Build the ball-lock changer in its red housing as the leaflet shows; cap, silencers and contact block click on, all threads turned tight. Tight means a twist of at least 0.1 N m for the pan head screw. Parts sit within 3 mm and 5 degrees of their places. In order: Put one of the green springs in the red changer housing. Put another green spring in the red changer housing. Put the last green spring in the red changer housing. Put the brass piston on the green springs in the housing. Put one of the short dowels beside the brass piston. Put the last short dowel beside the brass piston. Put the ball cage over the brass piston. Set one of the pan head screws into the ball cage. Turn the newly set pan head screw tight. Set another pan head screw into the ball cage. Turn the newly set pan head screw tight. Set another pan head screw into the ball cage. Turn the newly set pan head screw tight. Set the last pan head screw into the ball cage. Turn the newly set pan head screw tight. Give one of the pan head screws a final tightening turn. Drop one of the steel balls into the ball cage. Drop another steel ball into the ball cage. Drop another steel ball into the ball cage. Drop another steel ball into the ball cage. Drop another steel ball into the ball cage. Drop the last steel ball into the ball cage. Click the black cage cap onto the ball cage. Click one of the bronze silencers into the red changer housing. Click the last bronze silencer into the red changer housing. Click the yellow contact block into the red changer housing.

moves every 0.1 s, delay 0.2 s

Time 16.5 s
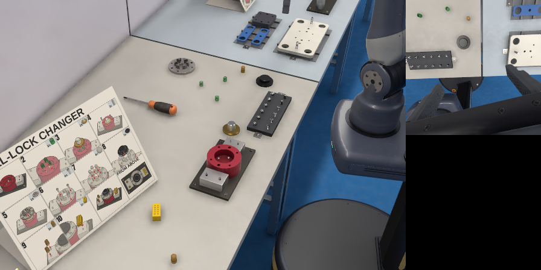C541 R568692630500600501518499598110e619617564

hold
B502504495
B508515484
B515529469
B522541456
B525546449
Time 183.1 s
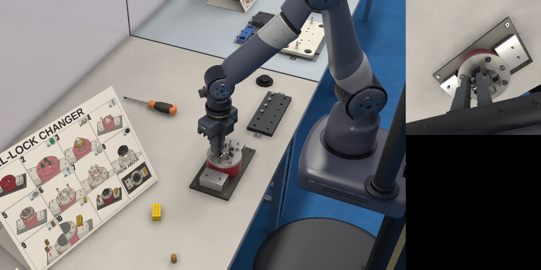C541 R510745513499600500571500571015e567624521

hold
R500496500
R502492503500500500509
R510487516
R519486531500499500500
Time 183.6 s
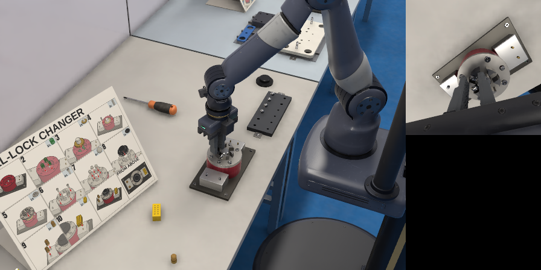C541 R510745513499600500571500571018e567624521

R526494541500497500500
R529503546500495500500
R530508548500495500500
R531510548500496500500
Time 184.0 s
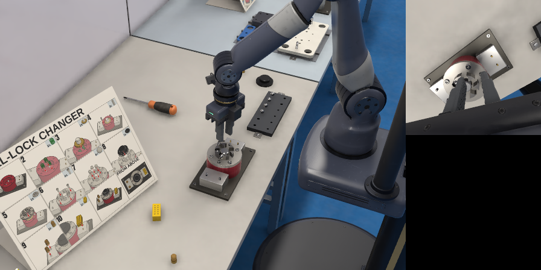C541 R517741524499600500569501572027e575620526

R530510548500496500500
R530510548501496500500
R530510548501496500500
R529511548501496499500
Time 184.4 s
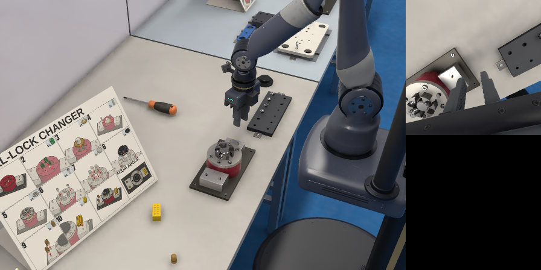C541 R530745545499600499564501577027e580619533

R529513548501496499500
R528515546501495500500
R522517535
R513517521
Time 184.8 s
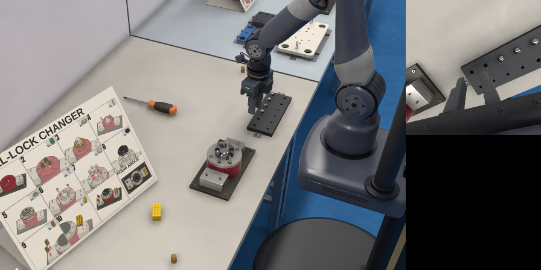C541 R542750565499600500559501580027e581620542

R506511511
hold
hold
hold
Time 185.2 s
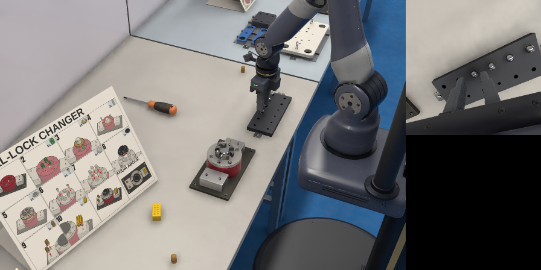C541 R549756576499600500557500582027e579622551

R501510500
R501519500
R500515500
hold
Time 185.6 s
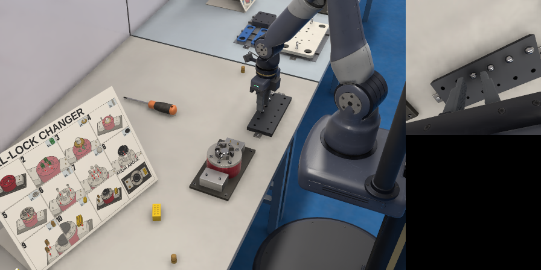C541 R549758576499600501557500582027e578623552

hold
R501499500500500500482
hold
hold
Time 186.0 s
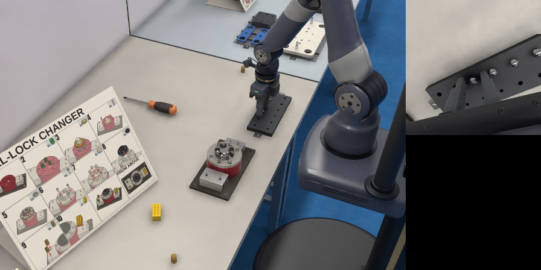C541 R549761576499600501557500582027e575625554

hold
R500500500
hold
R500500500500500500497
R501500500500500500497
R501500500500500500505
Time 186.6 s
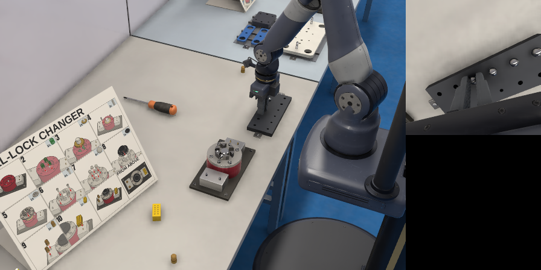C541 R549761576499600501557500582012e575625554

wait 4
R500490500
R499479498
R494474486
R488474473
R483479462
R481486456
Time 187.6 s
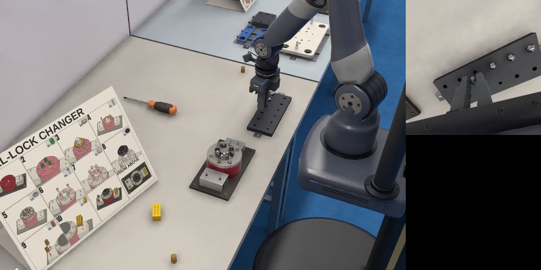C541 R548754574499600501557500582012e580622548

R479490453
R478491452
R478492452
R478492452
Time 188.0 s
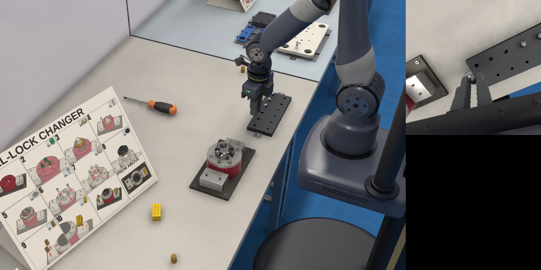C541 R540747555500600501557499582012e583618536

R478492452
R478492452
R478493452
R478495453
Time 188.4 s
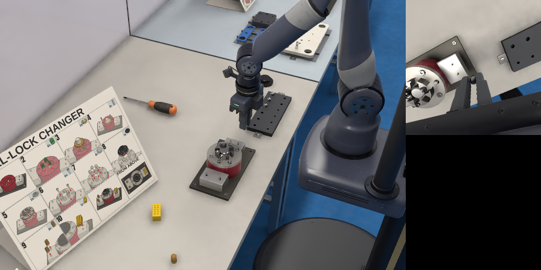C541 R530743534499600501557500582012e582618529

R481503458
R484509465
R490510479
R497508493
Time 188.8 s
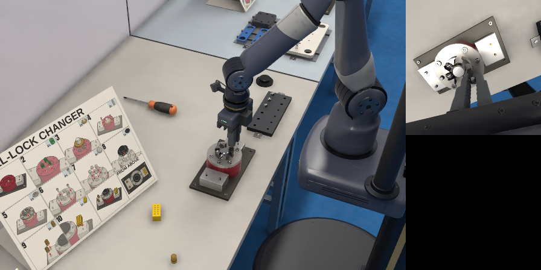C541 R521742514499600501557500582012e576620522

R500504501
hold
R501500501
hold
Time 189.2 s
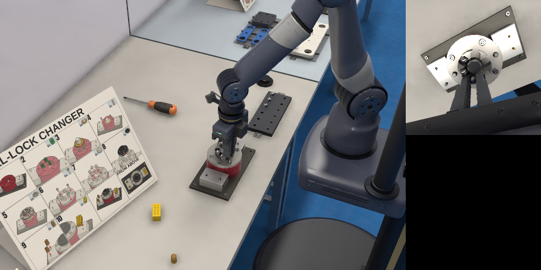C541 R518745509499600500557501582012e572622519

R501500500500500500510
R501500500500500500506
hold
hold
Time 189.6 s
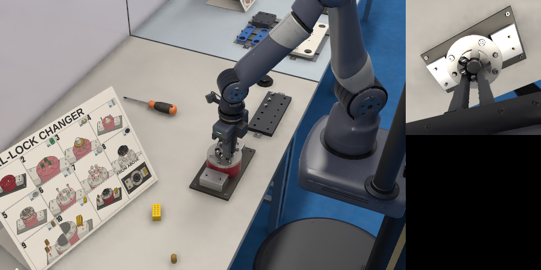C541 R518745509499600500557501582019e572622519

hold
R501496501
R502492503500500500509
R507487516
R514486531
R520493542500499500500
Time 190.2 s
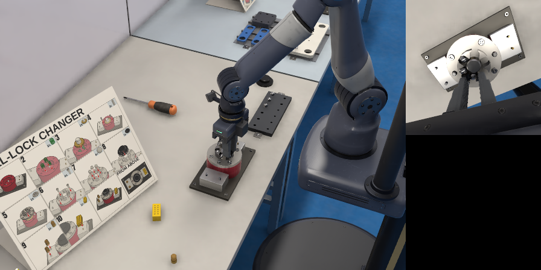C541 R519744509499600500557500582025e573621520

R522501547500498500500
R523506549500497500500
R522508549
R523509550501498500500
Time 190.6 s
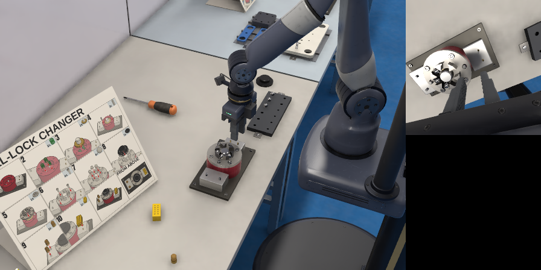C541 R526741526499600500556501583027e581618526

R523509549
R523509549501498499500
R523509550501498499500
R523509550501498500500
